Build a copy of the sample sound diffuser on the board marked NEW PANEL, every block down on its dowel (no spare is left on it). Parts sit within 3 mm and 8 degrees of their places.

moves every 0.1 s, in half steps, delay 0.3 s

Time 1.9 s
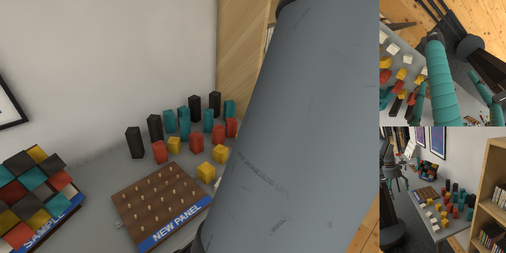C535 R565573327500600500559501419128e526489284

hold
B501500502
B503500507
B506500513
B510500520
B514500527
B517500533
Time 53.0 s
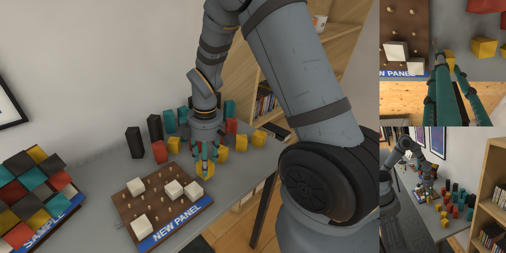C535 R506617365500600501510499599051e523495333

R437484430498504500500
R433492424
R435498426500502502500
R439502430500502502500
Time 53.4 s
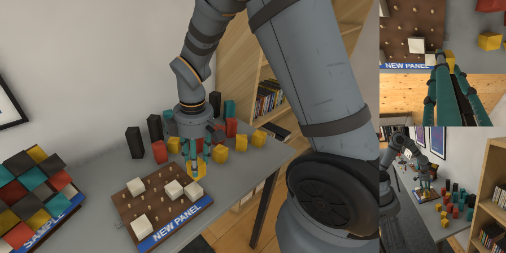C535 R496609354500600501512499599051e520492321

R452506445
R467512462498502502500
R481516479
R491516491
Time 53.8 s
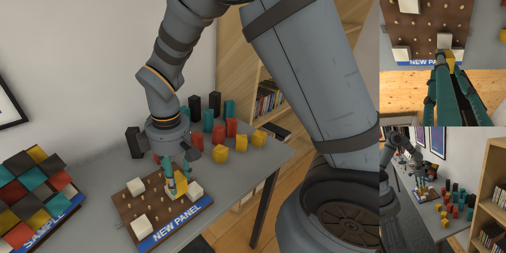C535 R482609338501600501514499599051e513494312

R498508496
R500502500500500500500
R500500500
hold
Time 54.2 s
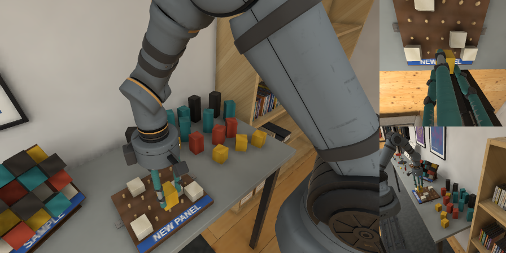C535 R478612334500600500515500599051e511495312

hold
R500506500500498500500
R500514500
R500518500500498500500
R500520500
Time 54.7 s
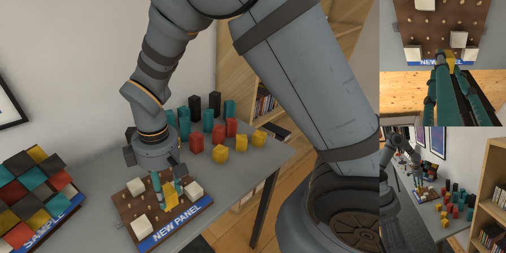C535 R478612334500600500515500599051e511496312

R502520500
R502518502
R502518500
R500520500
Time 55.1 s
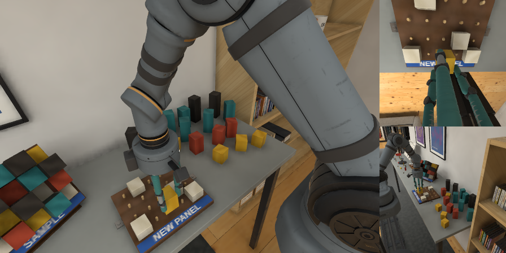C535 R478617334500600500513500599051e509498313

R500522500
R500520500
R500510500
hold
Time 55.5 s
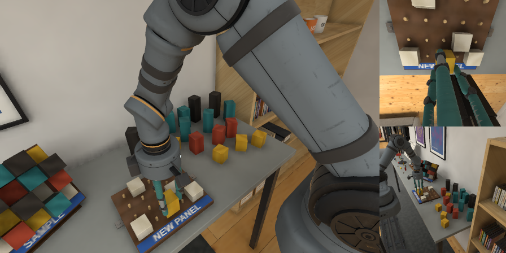C535 R478621334500600500513500599051e507500315

hold
R500504500500500500521
hold
hold
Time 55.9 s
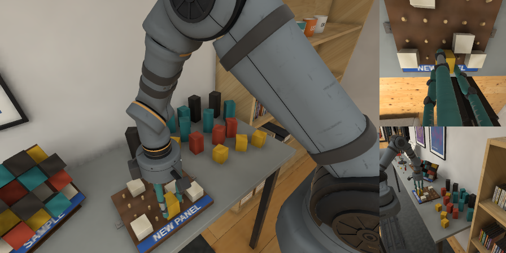C535 R478623334500600500514500599051e506501315

hold
hold
hold
hold
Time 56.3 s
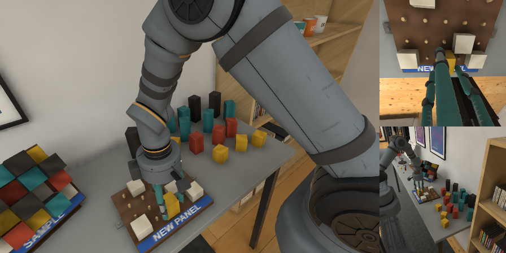C535 R478623334500600500514500599069e506501315

hold
R500490500
R500478500
R502468504e519486489
R507462508500498500500
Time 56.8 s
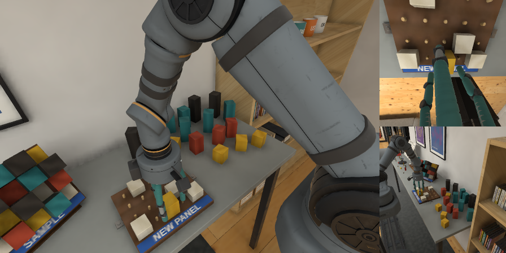C535 R478622334500600500514500599072e507501315

R515462521500492500500
R529468540500486498500
R542478561500478498500
R555486574500472500500
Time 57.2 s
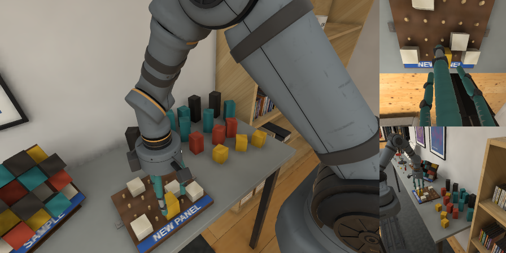C535 R480614336499600500511500599072e511496313

R562492584500470500500
R566498588500470498500
R566502588500468498500
R566504588500468498500
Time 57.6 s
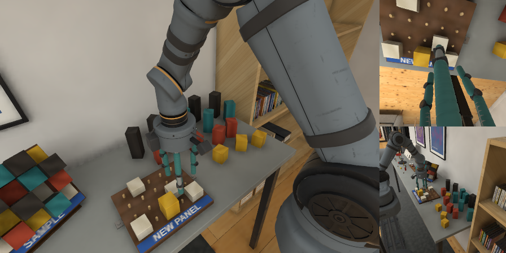C535 R492611351499600500491499600072e518493322

R566504588500468498500
R566506588500468500500e528514564
R562506586500468500500
R557506578502470500500
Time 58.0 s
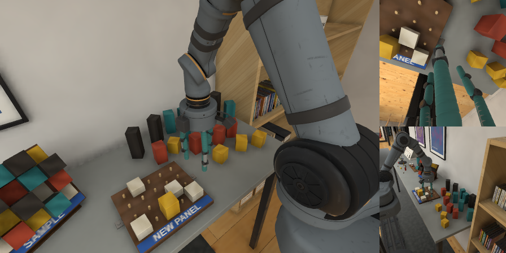C535 R506612370500600500468500595072e524493337

R547510565502476498500
R535514546502484498500
R520516527502490500500
R511516511
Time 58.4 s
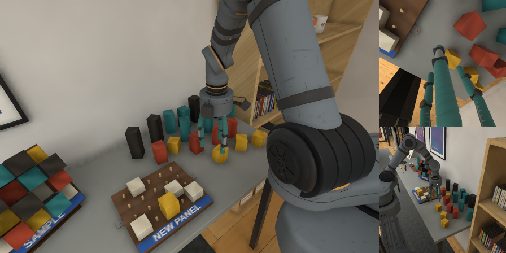C535 R519613387500600499448500585072e530496349

R504510504
R500504500
hold
hold
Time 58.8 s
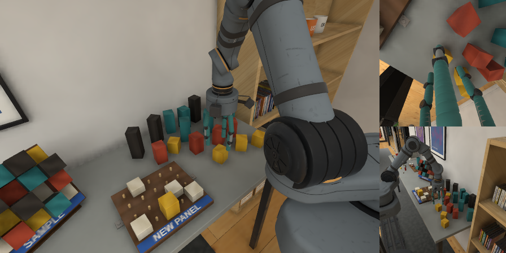C535 R522616391500600500444500583072e531498354

R500516500500498500500
R500532498
R498536498500498500500
R498532500
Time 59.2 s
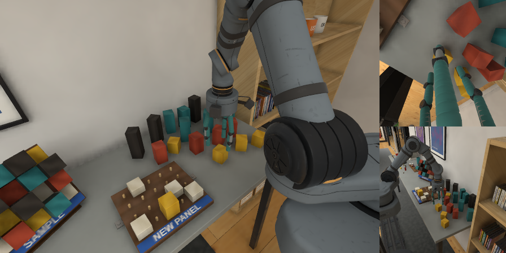C535 R522618391500600500444500583072e531499354

R500526500
R502520500
hold
R500504500
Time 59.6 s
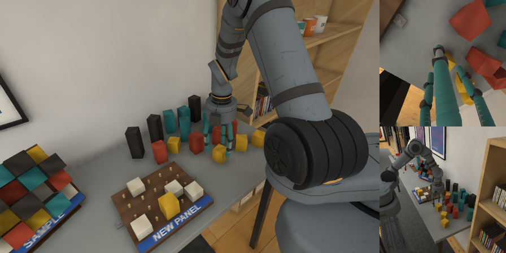C535 R522625391500600500443500582072e530503358

hold
R500500500500500500460
hold
hold
hold
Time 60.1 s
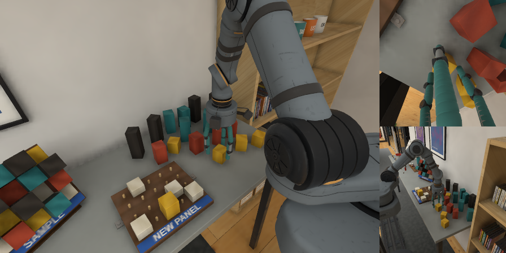C535 R522626391500600500443500582072e530504359

hold
hold
hold
hold
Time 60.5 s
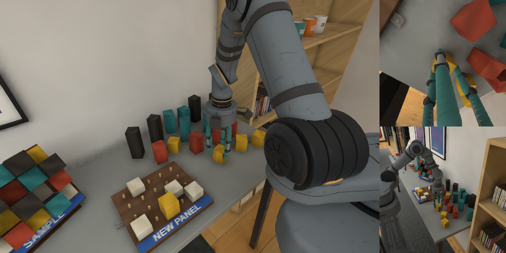C535 R522626391500600500443500582052e530504359

hold
hold
R500490500
R498480496
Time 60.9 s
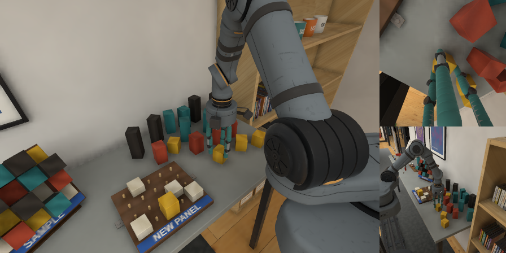C535 R522626391500600500443500582051e530504359

R489466491
R481458481500502498500
R466454468500504498500
R451456455500506500500
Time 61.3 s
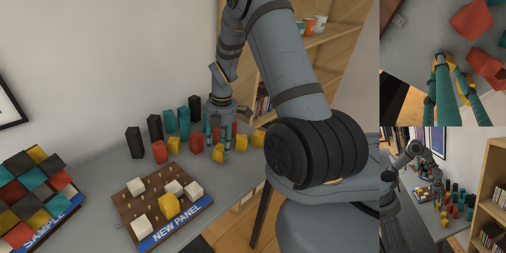C535 R522623390500600500443500582051e530501356

R438460444498506500500
R430468437498508500500
R425476435500508500500
R425482433500508500500e470498442
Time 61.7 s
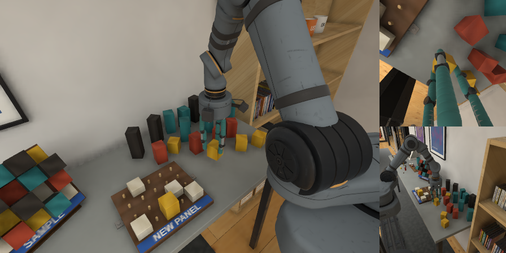C535 R513613383500600501446500584051e525495344

R425484433498508500500e472502444
R425486433498508502500
R425488433500508502500
R425490433500508502500
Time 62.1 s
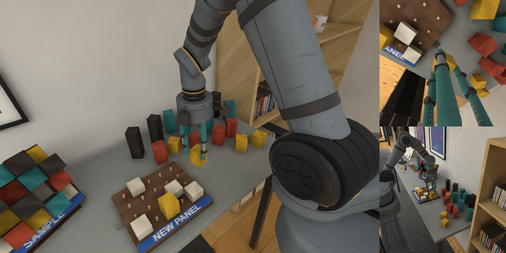C535 R497608368501600500451500587051e519494332

R425488433500508500500
R427488435498508502500
R432490439498508502500
R438492444500506502500
